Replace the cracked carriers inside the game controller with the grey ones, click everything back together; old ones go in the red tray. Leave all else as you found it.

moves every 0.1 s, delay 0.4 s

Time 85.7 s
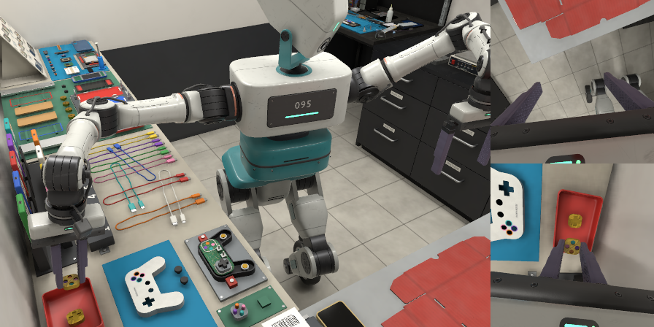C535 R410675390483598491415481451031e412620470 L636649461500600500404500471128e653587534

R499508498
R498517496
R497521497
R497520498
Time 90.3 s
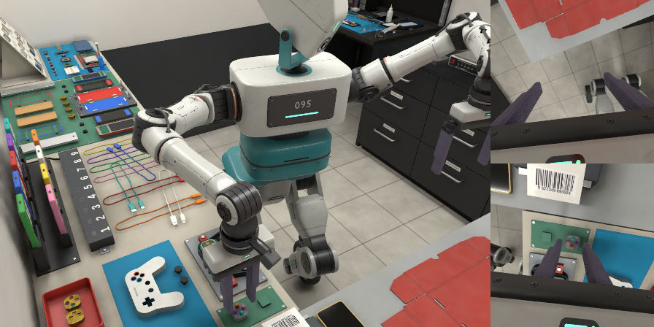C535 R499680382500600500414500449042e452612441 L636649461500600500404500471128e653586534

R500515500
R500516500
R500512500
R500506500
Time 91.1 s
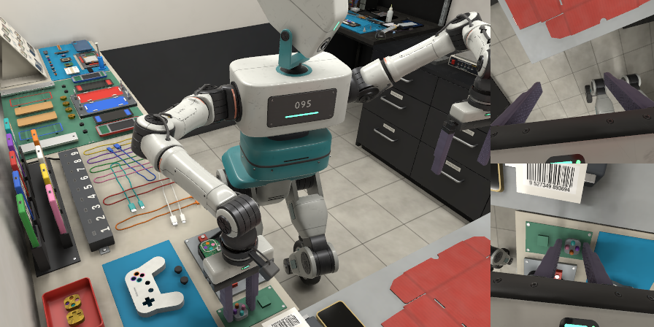C535 R498687382500600500414500449042e451615440 L636649461500600500404500471128e653586534

hold
R500500500500500500496
hold
R500500500500500500496
hold
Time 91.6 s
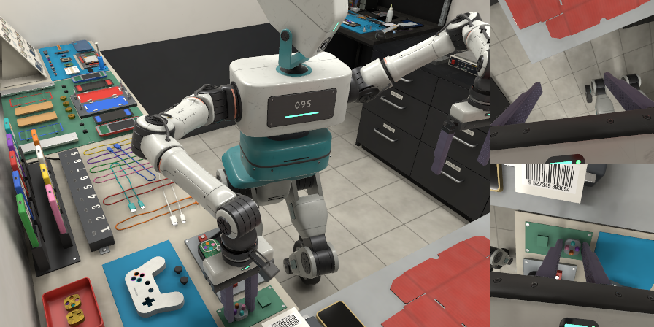C535 R498687382500600500414500449038e451615440 L636649461500600500404500471128e653586534

R500500500500500500496
hold
R500500500500500500496
hold
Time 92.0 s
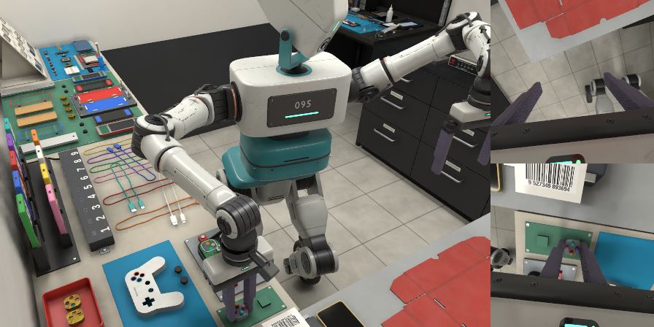C535 R498687382500600500414500449031e451615440 L636649461500600500404500471128e653586534

hold
R500492500
R500483500
R500476500
R500475501
R500475502
R498477504
R495485510
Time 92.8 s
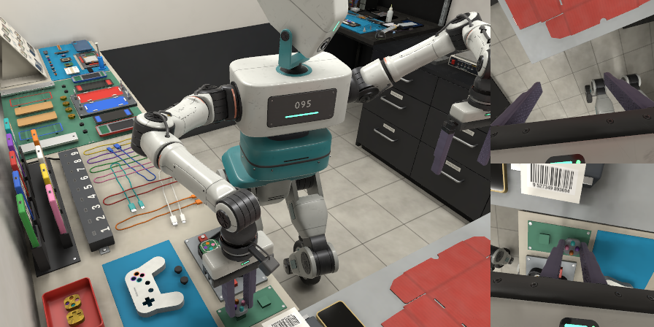C535 R498680382500600500414500449031e452613441 L636649461500600500404500471128e653586534

R492493519e481493510
R487498530e471494515
R483500539501501500500
R481500544
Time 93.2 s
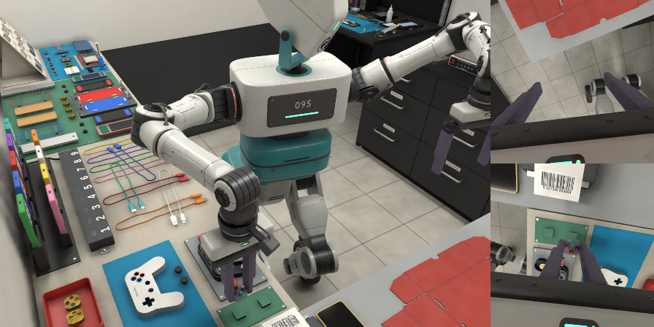C535 R497671384500600499414500449031e450609443 L636649461500600500404500471128e653586534

R481500546
R481500546
R480500545
R482501540501501500500
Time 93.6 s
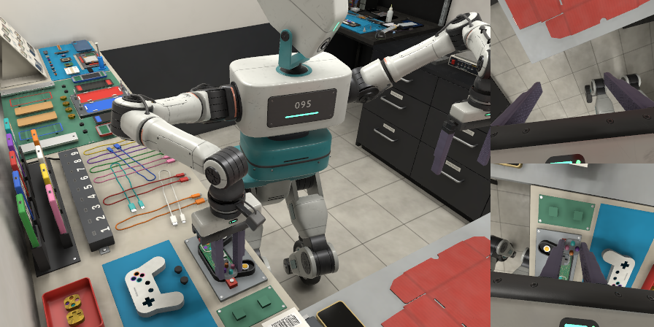C535 R491670400500600499414499450031e435608451 L636649461500600500404500471128e653587534

R486503532
R491508522e487506513
R495514513
R498516506
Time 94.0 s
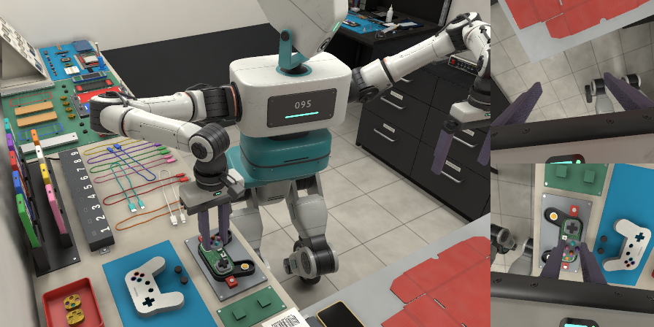C535 R482671419500600499413500450031e420612462 L636649461500600500404500471128e653587534

R499516502
R500510499
R500504499
R500501500
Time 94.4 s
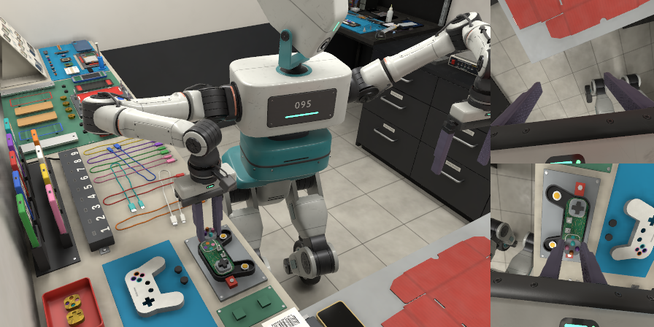C535 R480676426500600500413500451031e416615466 L636649461500600500404500471128e653587534

hold
hold
hold
R500506499
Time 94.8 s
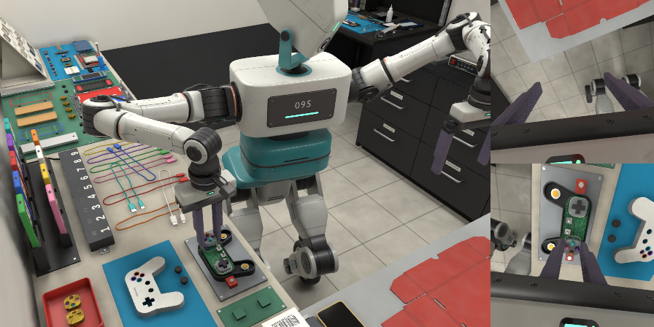C535 R480679426500600500413500451031e416616466 L636649461500600500404500471128e653587534

R500511499
R500510500
R500507500
hold
R500502500
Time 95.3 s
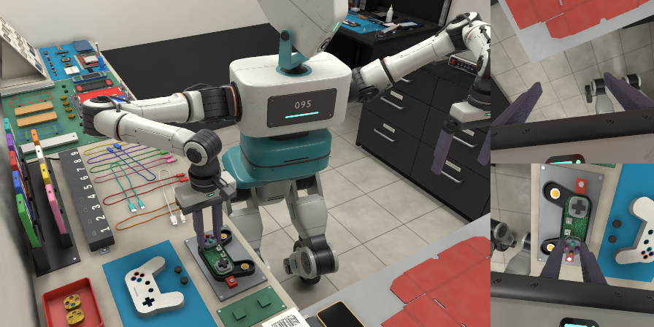C535 R480681426500600500413500451031e416617465 L636649461500600500404500471128e653587534

hold
R500501500
R500501500500500500510
R500501500500500500508
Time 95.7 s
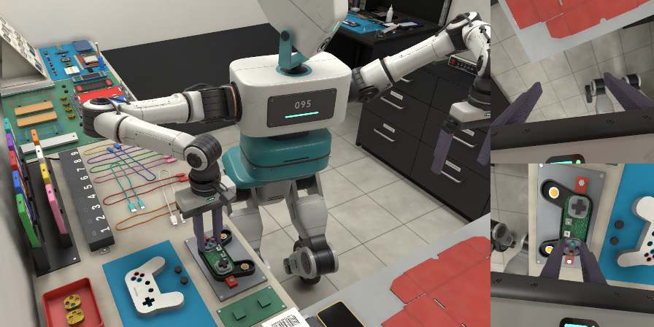C535 R480683426500600500413500451031e416617465 L636649461500600500404500471128e653587534

hold
hold
R500498500
R500491500
R500483500
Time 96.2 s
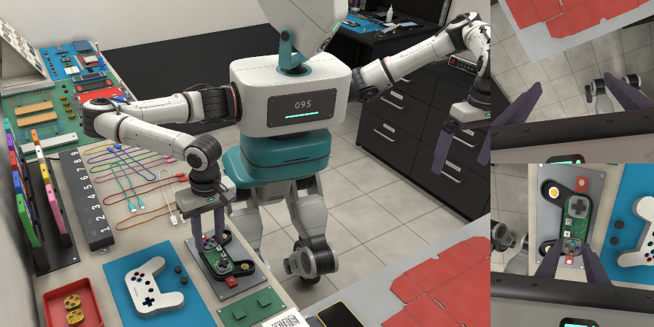C535 R480683426500600500413500451041e416618465 L636649461500600500404500471128e653587534

R499477499
R498475498500500500533
R493482494
R486491488
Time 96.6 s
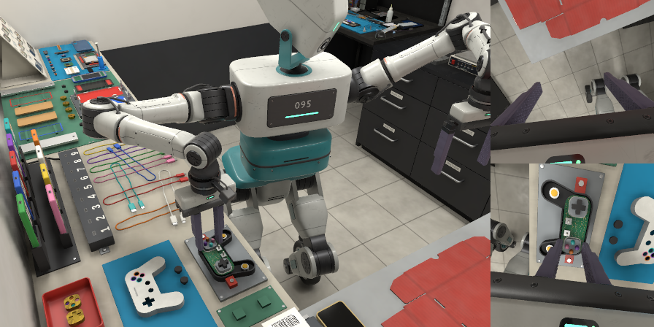C535 R480679426500600500413500451039e416617466 L636649461500600500404500471128e653587534

R477497479e497500504
R469499472e497501504
R464500469e498503502
R463501467e499503500
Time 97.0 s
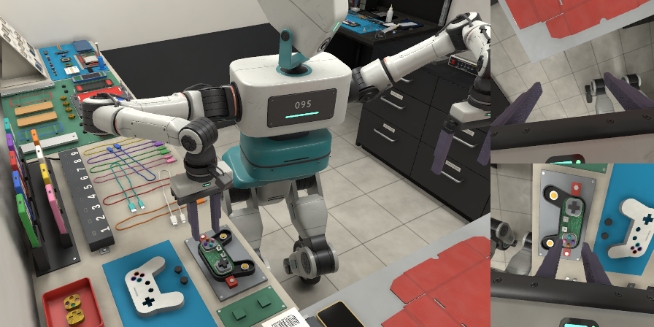C535 R476671423500600500413500451039e416615466 L636649461500600500404500471128e653587534

R462500467e501501498
R463500468
R469502472
R477506478
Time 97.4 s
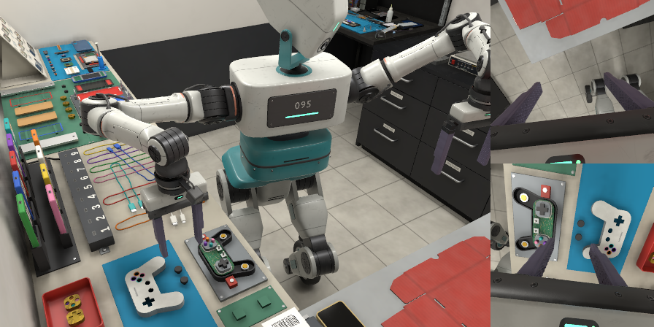C535 R461671410501600500413501451072e415616467 L636649461500600500404500471128e653587534

R485513486
R492521493
R497522497
R499519499
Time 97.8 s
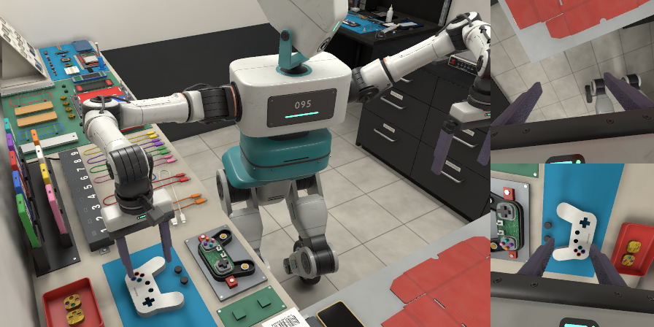C535 R448672397501600500413501451072e416616465 L636649461500600500404500471128e653586534

R500511500500500500500
hold
hold
hold
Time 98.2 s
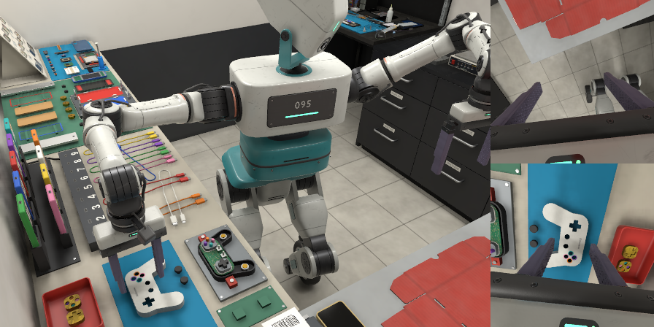C535 R445681396500600500413500451072e416619465 L636649461500600500404500471128e653586534

hold
R500508500
R500515501
R500516501
R500512500
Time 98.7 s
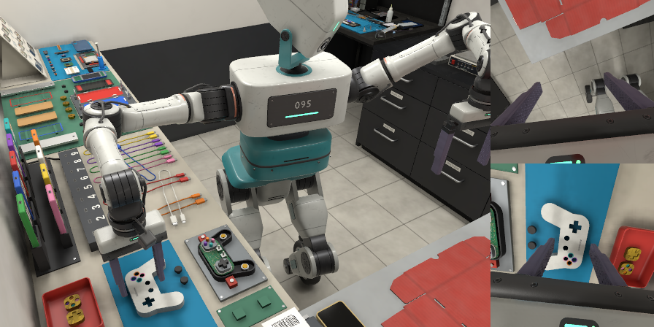C535 R445682396500600500413500451072e416619465 L636649461500600500404500471128e653586534

hold
R500502500
R500500500500500500460
R500500500500500500460
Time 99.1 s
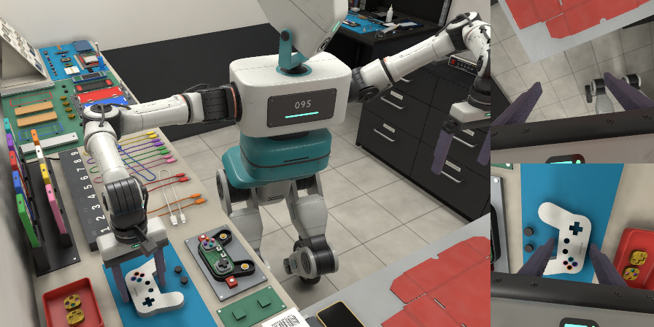C535 R445688396500600500413500451072e416621465 L636649461500600500404500471128e653586534

R500500500500500500460
R500500500500500500460
R500500500500500500490
R500500500500500500490
R500500500500500500490
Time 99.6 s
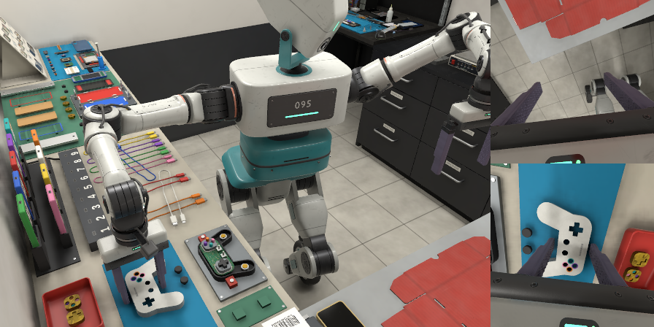C535 R445688396500600500413500451060e416621465 L636649461500600500404500471128e653586534

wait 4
R500491500
R500481500
R500473500e502490500
R500470500
R502470501
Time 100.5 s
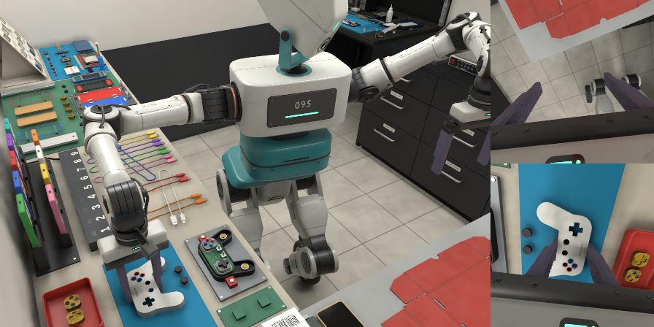C535 R445687396500600500413500451057e416621465 L636649461500600500404500471128e653586534

R504475502
R511484506
R520493511
R531498518
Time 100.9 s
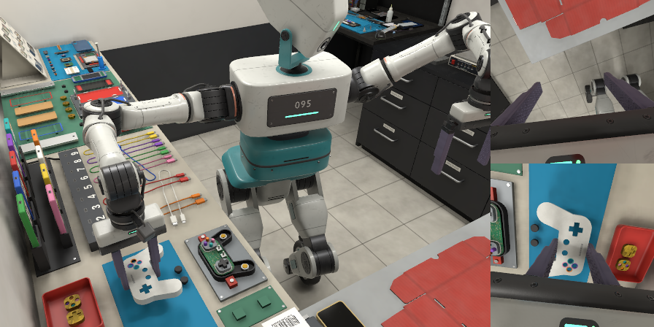C535 R446674396500600500413500451057e416617465 L636649461500600500404500471128e653586534

R540500522
R544500525e504493498
R545500526
R544500525
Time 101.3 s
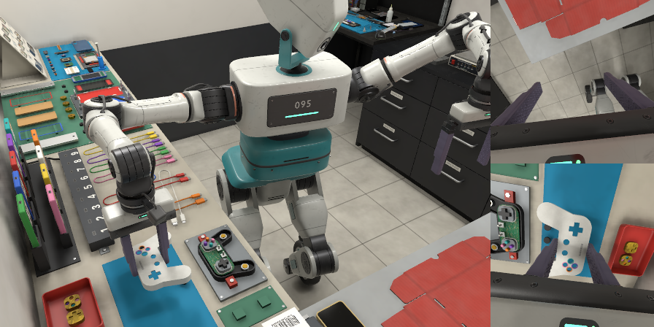C535 R454670401500600500413499451057e417616465 L636649461500600500404500471128e653586534

R541501523
R531504518
R521508512
R512513506
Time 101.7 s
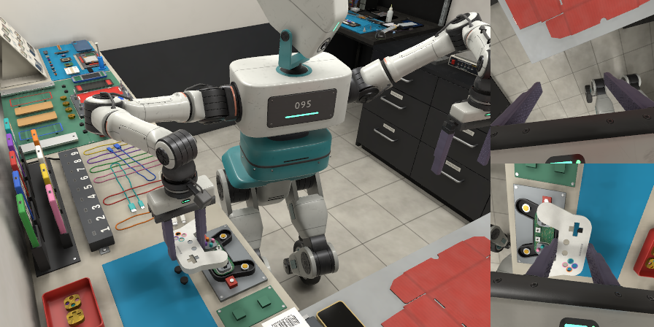C535 R474670412499600499413499451057e420613463 L636649461500600500404500471128e653587534

R505515502
R501510501
R500504500
hold
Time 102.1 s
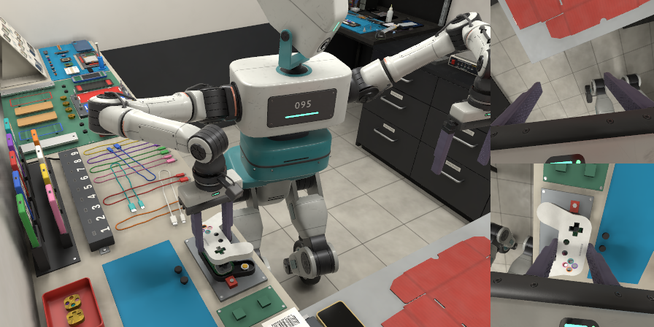C535 R484673418500600500413500450057e422612460 L636649461500600500404500471128e653587534

hold
hold
R500505500
R500511500
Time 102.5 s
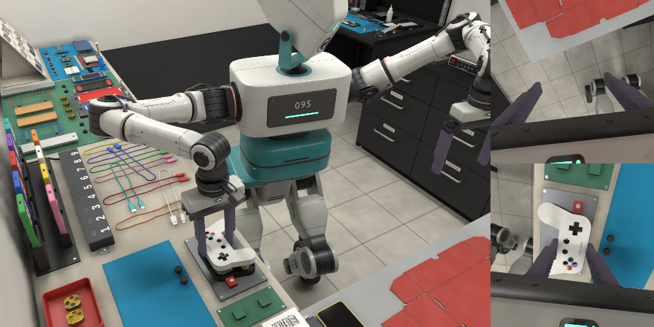C535 R485676418500600500413500451057e422613460 L636649461500600500404500471128e653587534

R499510500
R500506500
R500505500
R500505500e501497500
R499503500
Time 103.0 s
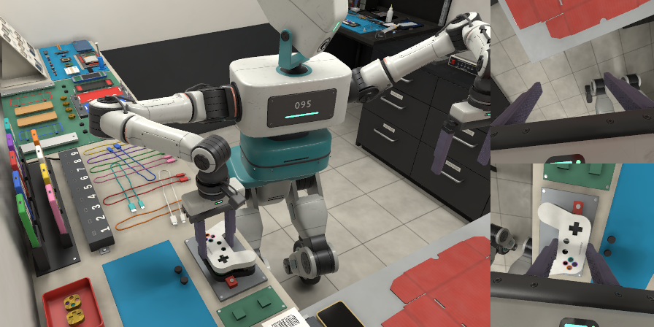C535 R485679418500600500413500451057e422614459 L636649461500600500404500471128e653587534

R500501500
hold
hold
R500504500
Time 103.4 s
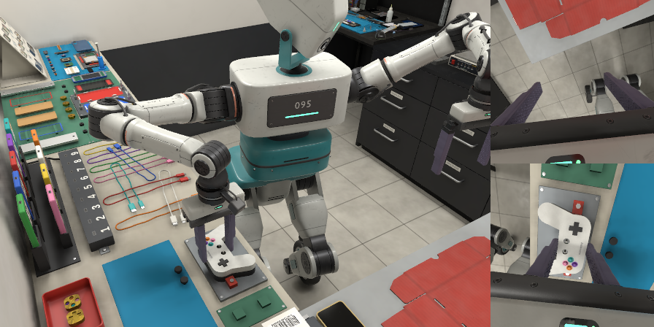C535 R485681418500600500413500450057e422614459 L636649461500600500404500471128e653586534

R500507500
R500511500
R500514500
R500517500
R499519500
R499520500
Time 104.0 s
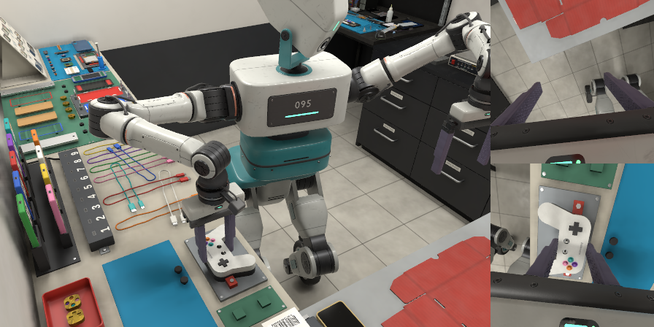C535 R485681418500600500413500450057e422614459 L636649461500600500404500471128e653586534

hold
hold
R500513500
R500508500
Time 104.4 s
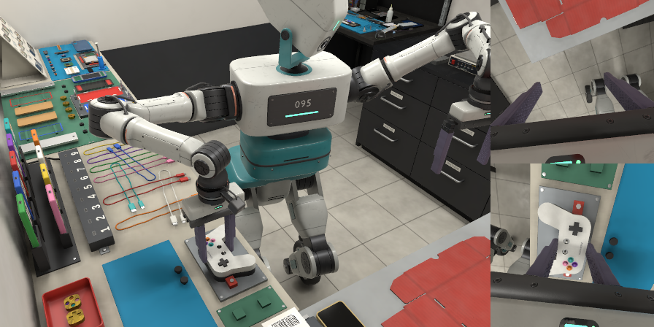C535 R484682418500600499413500450057e422614459 L636649462500600500404500471128e653586534

R500502500
R500498500
R500497500
hold
hold
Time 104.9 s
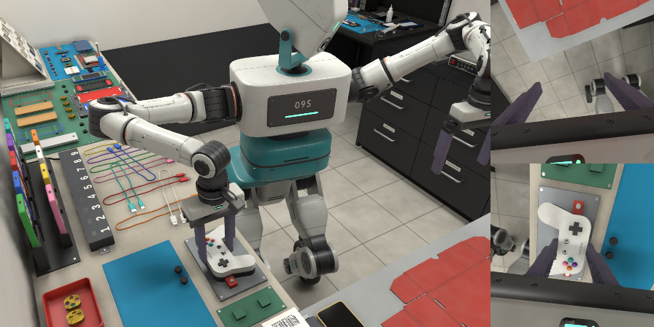C535 R484682418500600499413500450057e422614460 L636649461500600500404500471128e653587534

hold
R500497500501500500512
hold
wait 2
R500497500
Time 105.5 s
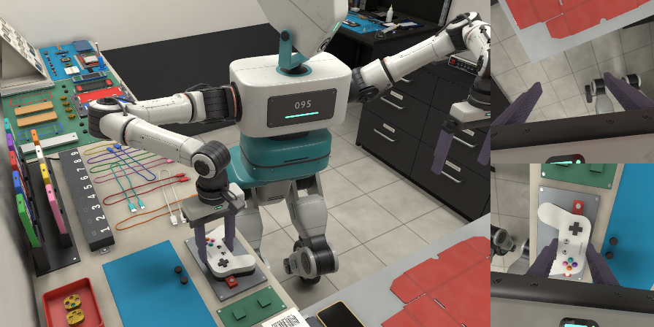C535 R484682418500600499413500450057e422614460 L636649461500600500404500471128e653586534

R500490500
R499484500
R498483499
R494487495500500500461
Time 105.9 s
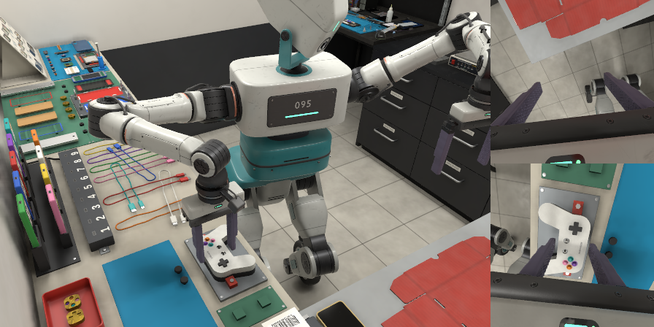C535 R484680418500600500413500450069e422614460 L636649461500600500404500471128e653586534

R488493489
R480498483
R473501477
R471502475e497501503
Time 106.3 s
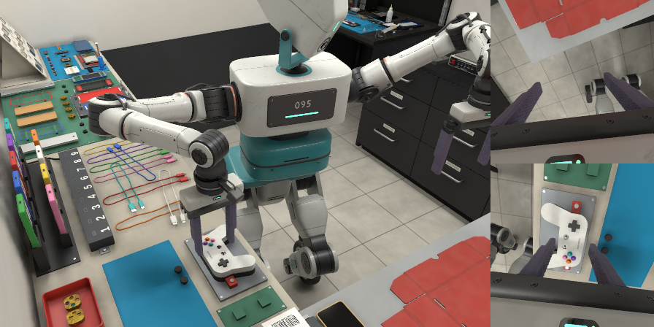C535 R483673417500600500413500451069e422612460 L636649461500600500404500471128e653586534

R475502479
R482506485
R489515491
R495519495
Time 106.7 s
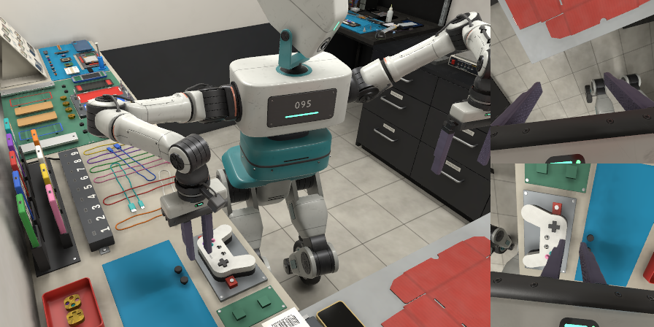C535 R472673407501600500413501451030e420613461 L636649461500600500404500471128e653587534

R499518498
R500513500
hold
hold
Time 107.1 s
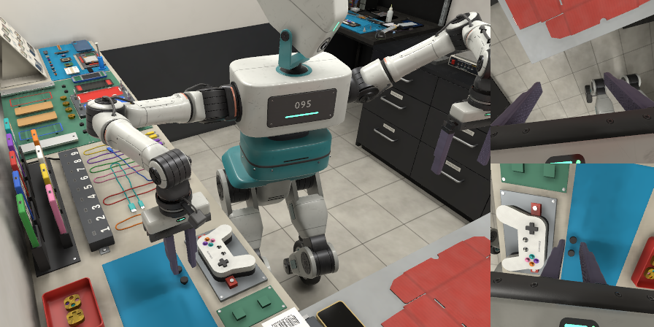C535 R467677403500600500413501451030e420615461 L636649461500600500404500471128e653587534

hold
R500507500
R500514501
R500514501
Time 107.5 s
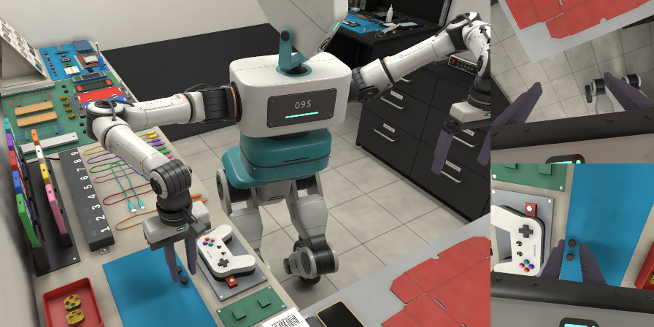C535 R467682403500600500413500450030e420617461 L636649461500600500404500471128e653587534

R500510500
R500506500
hold
hold
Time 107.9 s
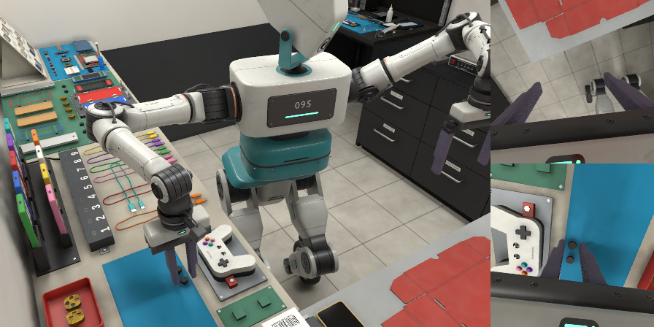C535 R467686403500600500413500450030e419618461 L636649461500600500404500471128e653587534

R500500500500500500470
hold
hold
hold
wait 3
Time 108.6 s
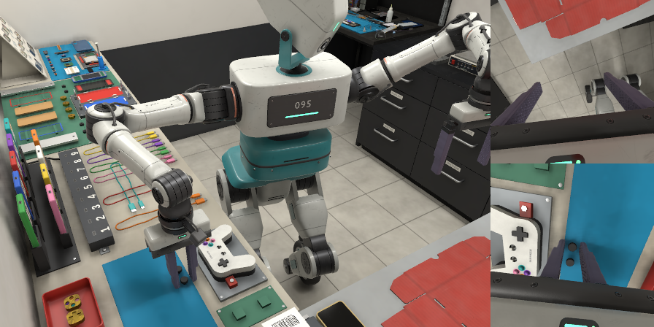C535 R467688403500600500413500451030e419618461 L636649461500600500404500471128e653587534

hold
R500491500
R500481500
R501473500
R500470500
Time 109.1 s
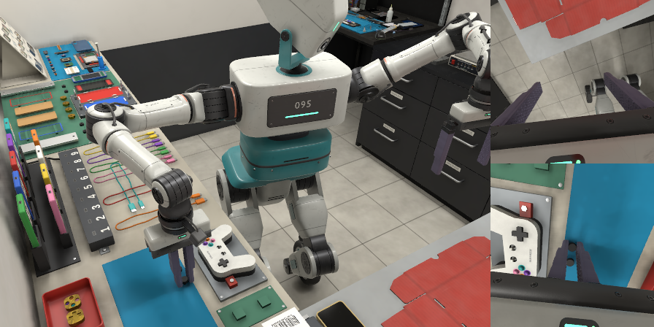C535 R467688403500600500413500451016e419618461 L636649461500600500404500471128e653587534

R501473501
R504479503e504489499
R512488508
R521495513
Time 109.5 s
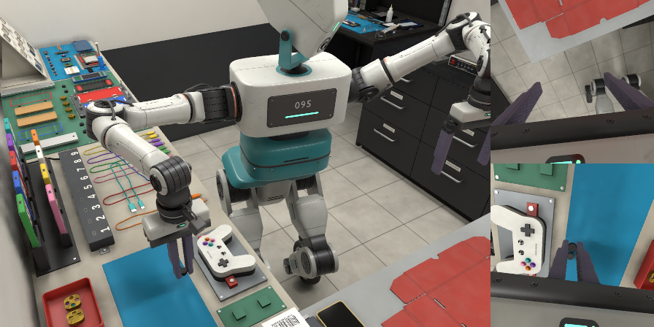C535 R467677403500600500413500451016e420616461 L636649461500600500404500471128e653587534

R532499520
R538500524
R534501522
R527502518
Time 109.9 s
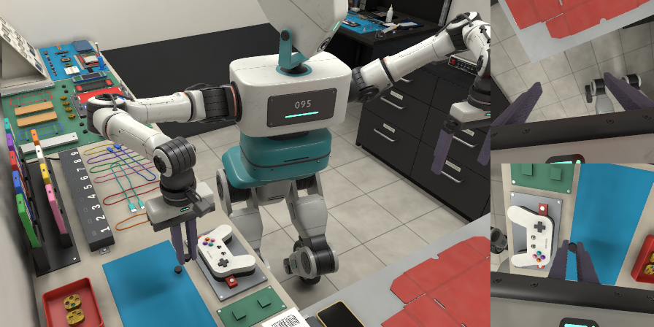C535 R472671406500600500413500451016e421612461 L636649461500600500404500471128e653586534

R516505511
R507508505
R503506501
R501503500
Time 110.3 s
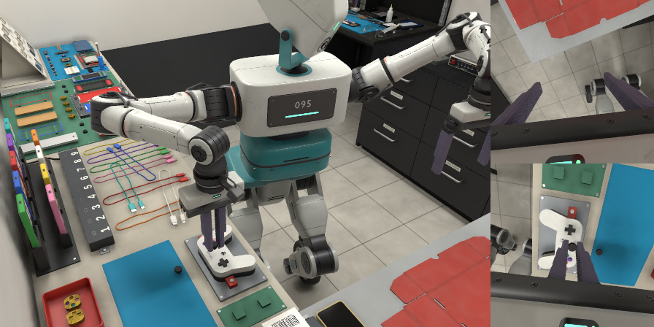C535 R487671416500600500413500451016e425610458 L636649461500600500404500471128e653586534

hold
hold
hold
R500505500
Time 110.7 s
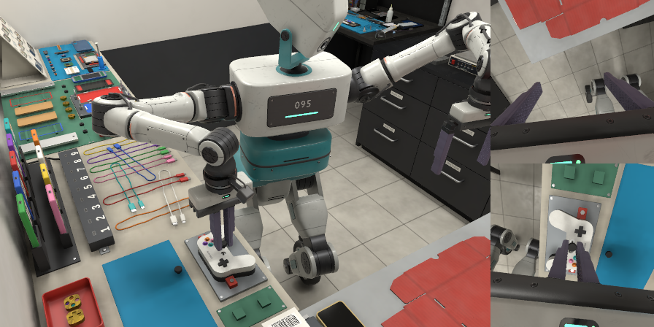C535 R489673417500600500413500451016e425611457 L636649461500600500404500471128e653586534

R499509500e501499500
R499509500
R500506500
R500505500
R500504500
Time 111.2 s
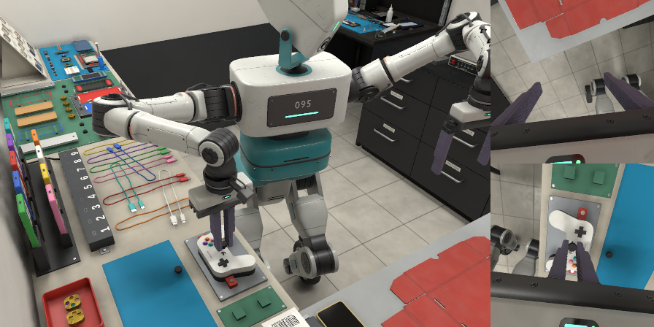C535 R489674417500600500413500451016e425611457 L636649461500600500404500471128e653586534

hold
hold
R500505500
R500509500
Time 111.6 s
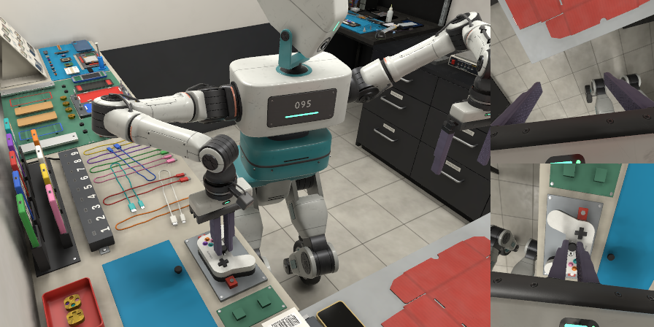C535 R489678417500600500413500450016e425611457 L636649461500600500404500471128e653586534

R500512500
R500516500
hold
hold
hold
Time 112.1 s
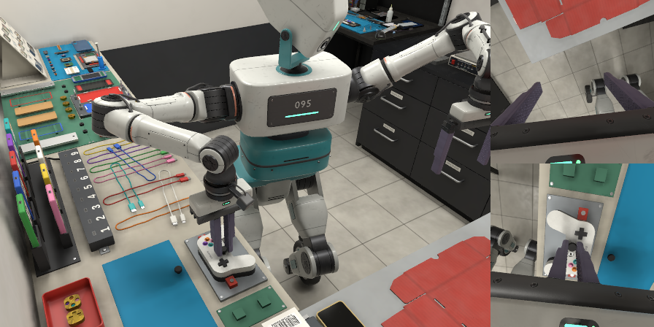C535 R489678417500600499413500451016e425612457 L636649461500600500404500471128e653586534

R500511500
R500506500
R500502500
R500498500
R500497500
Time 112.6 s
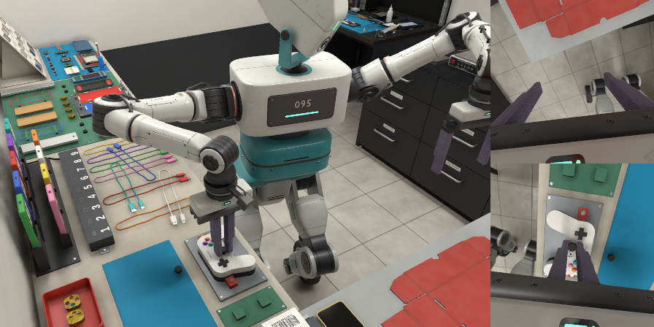C535 R489678417500600499413499451016e425612457 L636649462500600500404500471128e653587534

hold
hold
R500497500500500500511
hold
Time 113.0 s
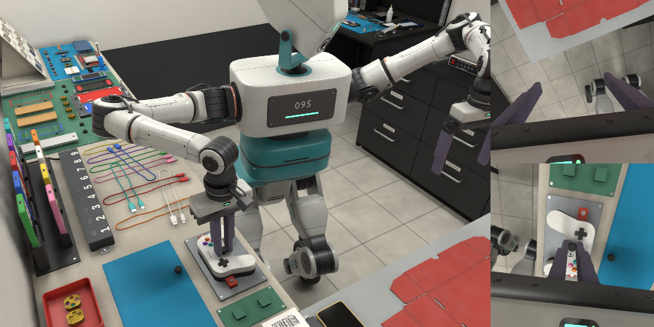C535 R489678417500600500413500450016e425612457 L636649461500600500404500471128e653587534

hold
hold
hold
hold
R500497500
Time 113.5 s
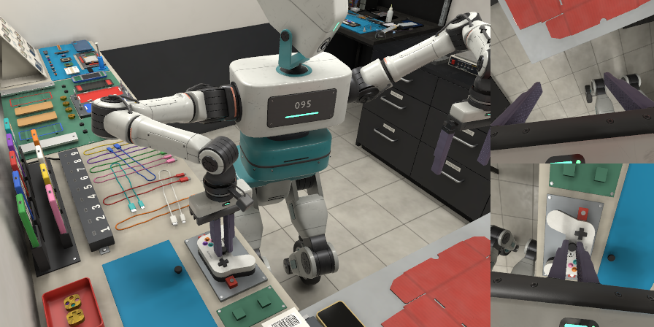C535 R489678417501600500413500450027e425612457 L636649461500600500404500471128e653586534

R500488500
R498483500
R495484499
R487489497500500500503
R475496494
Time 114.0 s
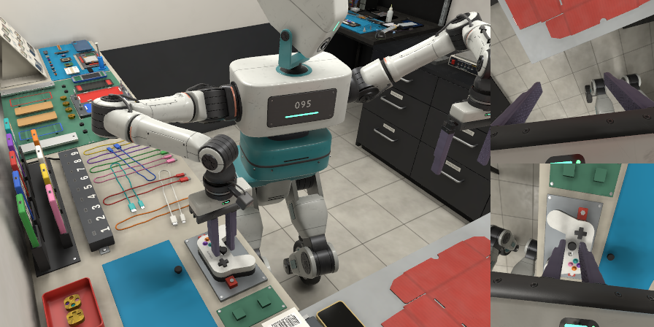C535 R489676417500600500413500451027e425611457 L636649461500600500404500471128e653586534

R465500491
R458500490e483508516
R460501491
R468505492
